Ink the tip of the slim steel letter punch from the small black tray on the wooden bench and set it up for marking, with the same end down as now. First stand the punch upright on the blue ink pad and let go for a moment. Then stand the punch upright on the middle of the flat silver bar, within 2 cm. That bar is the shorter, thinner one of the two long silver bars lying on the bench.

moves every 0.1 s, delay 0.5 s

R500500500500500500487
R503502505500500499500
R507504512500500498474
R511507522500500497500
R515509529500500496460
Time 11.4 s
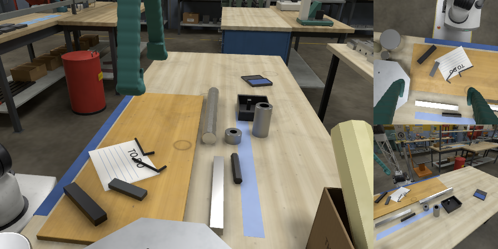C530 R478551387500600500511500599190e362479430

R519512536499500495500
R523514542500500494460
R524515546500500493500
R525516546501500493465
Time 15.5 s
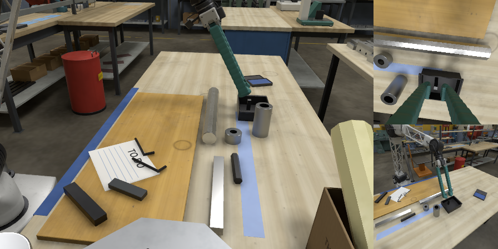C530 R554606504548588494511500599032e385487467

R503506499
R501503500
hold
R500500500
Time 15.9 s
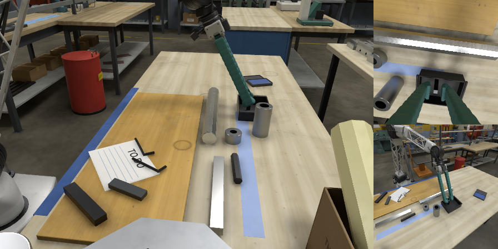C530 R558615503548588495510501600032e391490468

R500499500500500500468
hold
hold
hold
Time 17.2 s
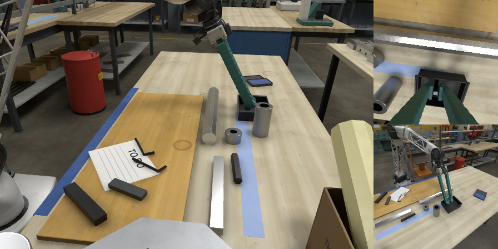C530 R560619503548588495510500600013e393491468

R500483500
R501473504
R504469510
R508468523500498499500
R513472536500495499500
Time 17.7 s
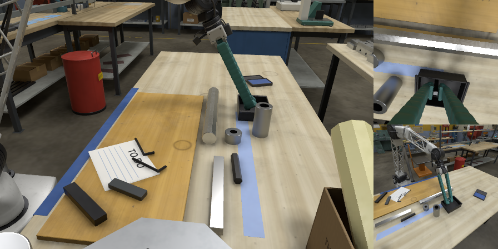C530 R560619503548588495510500600012e393491468

R516483546500493499500
R518493550501493499500
R518499551501493499500
R518499552501493499500
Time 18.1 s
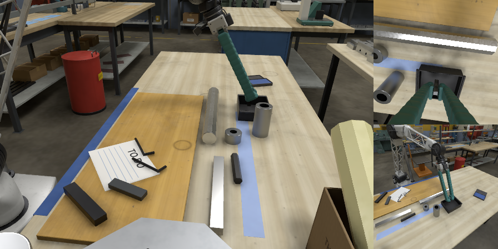C530 R561611504548588495510500600012e392490469

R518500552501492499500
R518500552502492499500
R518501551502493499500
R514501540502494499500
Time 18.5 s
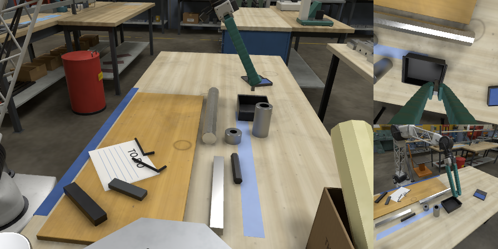C530 R567601523548588498502501600012e399495476

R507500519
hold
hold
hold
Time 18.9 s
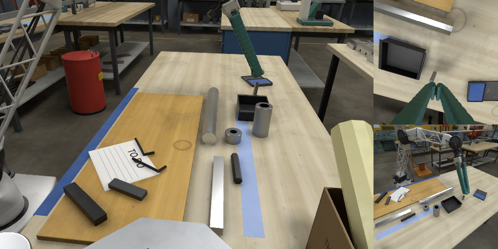C530 R575601545547588503492501600000e409503486

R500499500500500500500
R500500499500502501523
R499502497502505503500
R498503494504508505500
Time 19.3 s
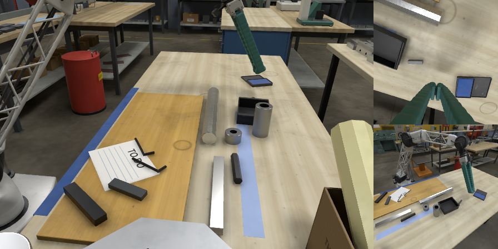C530 R579601555547588506487501599000e414507491

R498504492505512508500
R498505490506514509500
R498506489506515510500
R496505487506515510500
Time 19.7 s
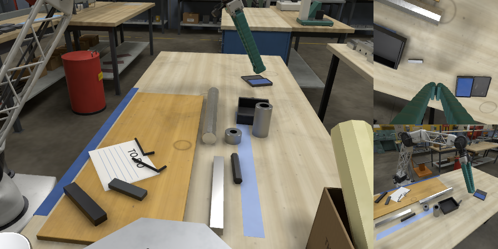C530 R579601555547588506488500599000e414507491

R497507488506515510500
R497506487507516509500
R497507488507516510500
R496506487506515510500
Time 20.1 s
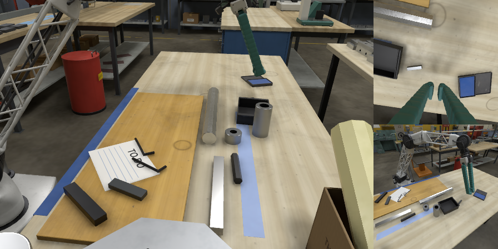C530 R578602553540591505501494600013e420511491

R497508488506514510500
R497506488507515509500
R498507487507515510500
R497505488507515510500
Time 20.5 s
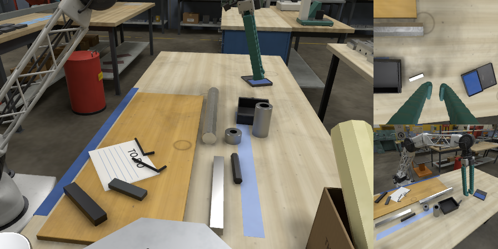C530 R577605547528596507528485595023e429517490

R497507488506515510500
R497508488506515510500
R497508489507515510500
R498510489507515510500
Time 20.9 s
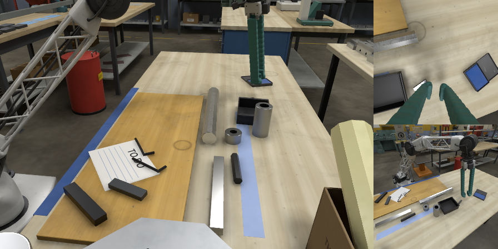C530 R575608542517598511551482584023e438523486

R498509490507515510500
R498510490507515510500
R499510491507515509500
R499511492507515509500
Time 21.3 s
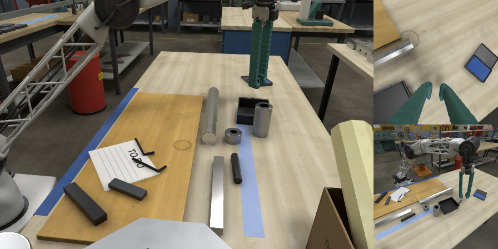C530 R574611537506598518570483569023e446529482

R499511494507515510500
R500510495506514509500
R500508497505511507500
R500505498504508505500
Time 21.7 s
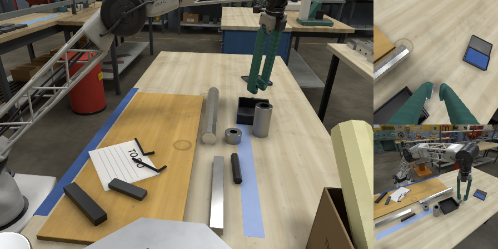C530 R573615533498596527586488550023e451533475

R500505498
R500504499
R500501500500500500500
R500501500
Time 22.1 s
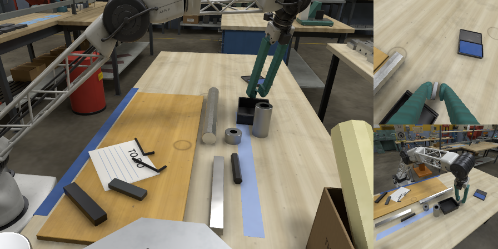C530 R573620530492592537596496529023e455535468

hold
hold
R500500500
R499502501
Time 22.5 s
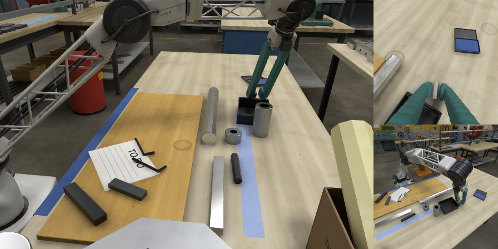C530 R573622529491591541598500522023e456536466

R498504502
R499505502
R499504502
R499505502
R499504502
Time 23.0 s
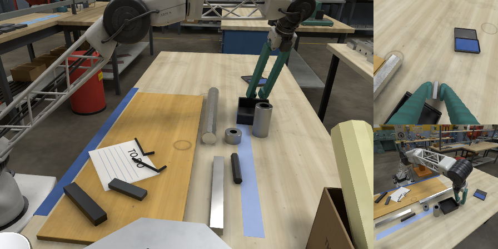C530 R573622529491591541598500522023e456536466

R500504502
R500503502
R500503501
R500503500
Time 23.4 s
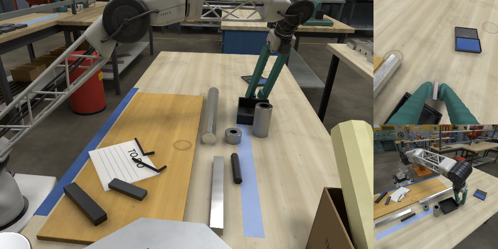C530 R572624530491591541598500522023e455536466

R500503500
R500500500
hold
hold
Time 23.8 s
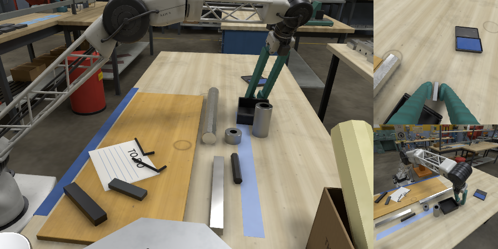C530 R572626531491591541598500522023e455535467

hold
hold
hold
R500500500500500500490
R500500500500500500490
R500500500500500500490
hold
R500500500500500500485
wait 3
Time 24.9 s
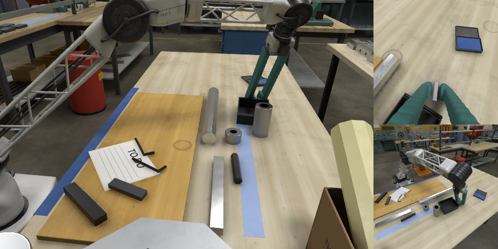C530 R572626531491591541598500522022e455535467

hold
hold
hold
hold
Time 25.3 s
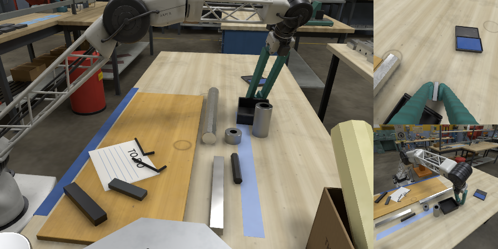C530 R572626531491591541598500522014e455536467

R500497500
R500494500
R499490499
R499487500
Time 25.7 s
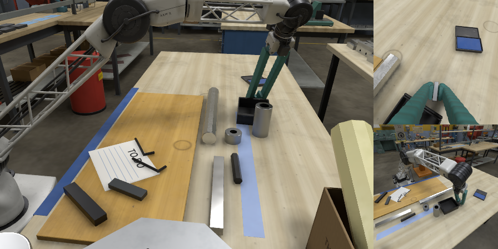C530 R572626531491591541598500522012e455536467

R500483500498498497500
R500480501495495494500
R501478503492492490500
R502480506490491488500
R502481509489491488500
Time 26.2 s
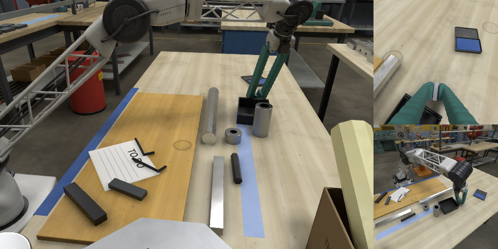C530 R572624531491591541598500522012e455535467

R503481511489491487500
R504484514490490487500
R504487516490490487500
R505490519490491487500
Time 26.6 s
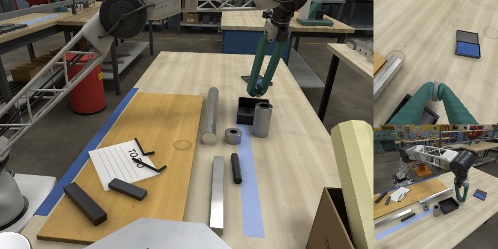C530 R572616532496594535596494528012e451532470

R505493520490491487500
R505495521490491487500
R505497521490490487500
R505498521490490487500
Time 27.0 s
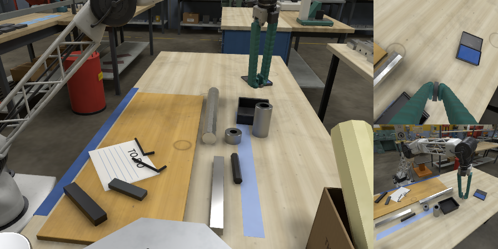C530 R574609536509597521588483543012e442525479

R505499521490491487500
R505500522490491487500
R505498521490490487500
R505499521490490487500
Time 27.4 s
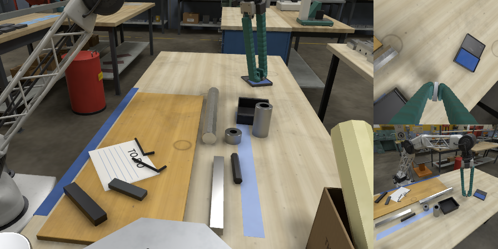C530 R576606545524597509578476558012e432519488

R505500521491490487500
R504499522491490487500
R505499521491490487500
R505500521490490488500
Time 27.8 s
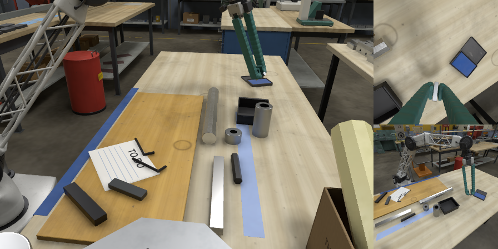C530 R578606554540592499564473572012e422514496

R505499521490490488500
R505499521490491488500
R505499521491491487500
R505501521491490487500
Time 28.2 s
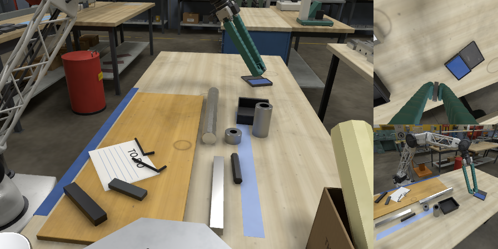C530 R581605562555583494550474583012e412509501

R505502521490490487500
R504505520490490488500
R504508520490490488500
R504510518492491489500
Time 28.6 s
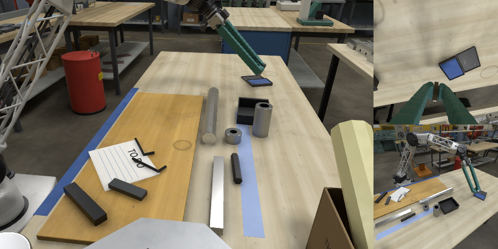C530 R583605572571570491531481593012e406508506

R503513517493493491500
R503514512496495495500
R502515508
R501513504
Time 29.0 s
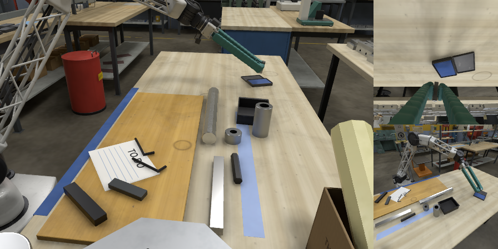C530 R585606581584554493514491599012e403508511

R500511502500500500500
R500507500
R500504499
hold
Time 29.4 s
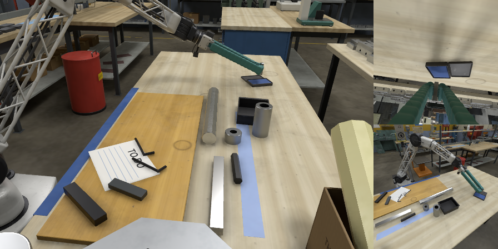C530 R587612588590543497503500600012e404511515

hold
hold
hold
hold
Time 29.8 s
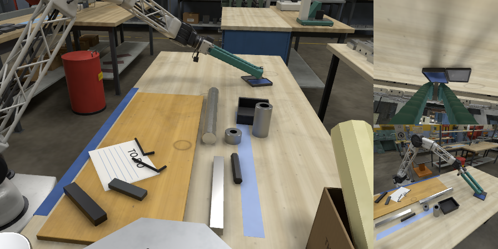C530 R587616589591542498503500600012e406512517

R500500500
R500502500
R500503500
R500504500
R500504500
R500503499
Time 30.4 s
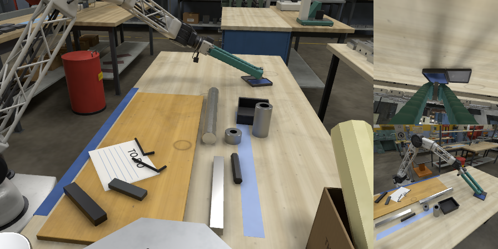C530 R587617589590542498503500600012e406513517

R500503499
R500503500
R500504500
R499503500
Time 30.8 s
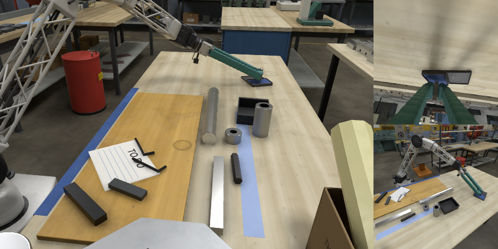C530 R587618589591542497503500600012e406513517

R500500500
hold
hold
hold
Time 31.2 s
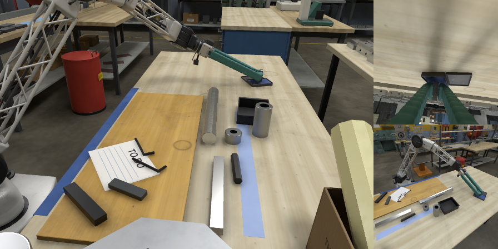C530 R587620589591542497503500600012e407513518

hold
hold
R500500499500500500531
R499500499
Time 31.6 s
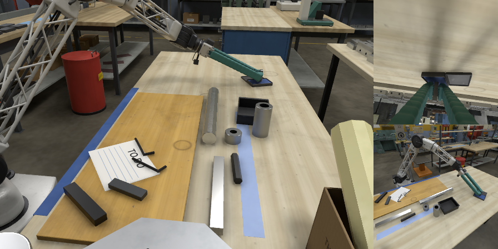C530 R587620589590543497503500600012e407514518

hold
hold
hold
hold
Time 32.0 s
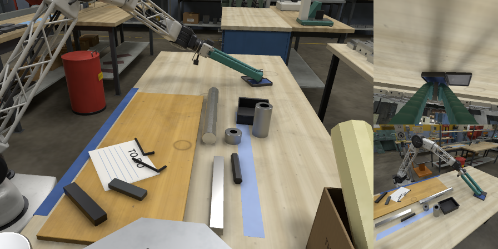C530 R587620589591542497503500600012e407514518

R500499500
hold
hold
hold
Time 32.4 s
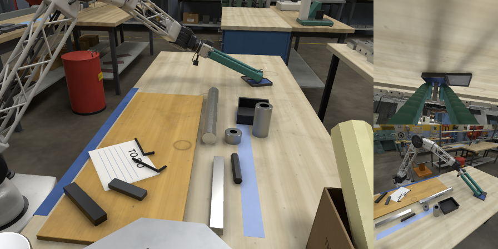C530 R587620589591542498503500600021e407513518

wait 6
R501499499500500505490
R502498499500500510500
R503496498500500512500
R503497500501500513500
R503497500501500514500
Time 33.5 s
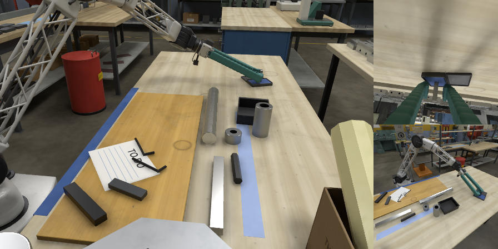C530 R587620589591542497503500600044e407513518

R503497500501500514500
R503498499500500514500
R503497500500499515500
R503496500501499516500
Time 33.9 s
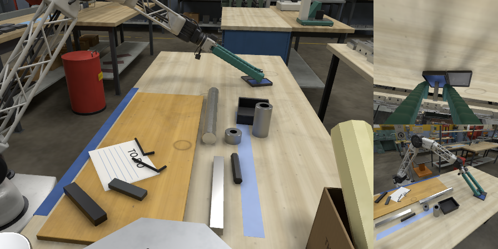C530 R588619589585552497503501600041e408513516

R504497499501500517500
R503497500501500516500
R502499501501500512500
R502499499500500508500
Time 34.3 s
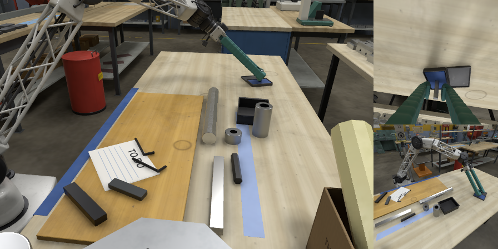C530 R589618589573568497504500600034e413516515

R501499499500499504500
hold
hold
R500500499500501499466
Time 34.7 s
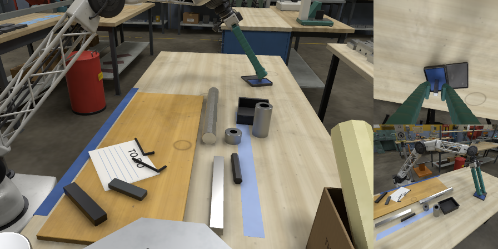C530 R590617589557582498503500600034e427528517

hold
R499499500500500500500
R500500500
hold
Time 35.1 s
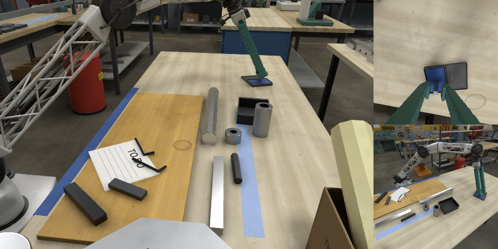C530 R591616589548588499502500600034e434535519

hold
hold
hold
hold
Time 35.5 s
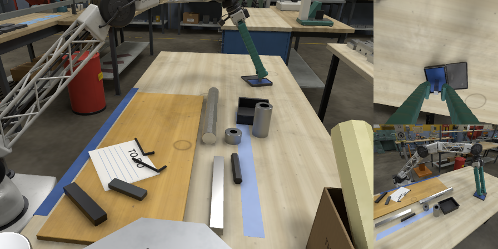C530 R591616589548587499503500600034e433534519

hold
hold
hold
R500491499
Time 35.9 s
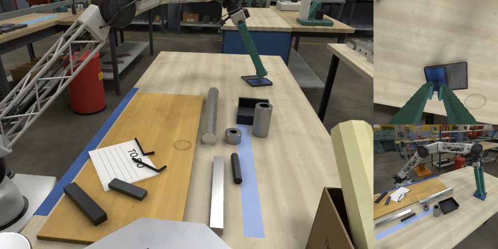C530 R591616589548588499503500600013e433535519

R499482498
R497473495
R496468489
R490468475
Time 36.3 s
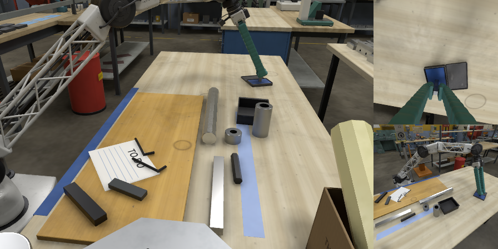C530 R591616589548588499503500600012e433534519

R484473462
R479483453
R478492450
R478498448
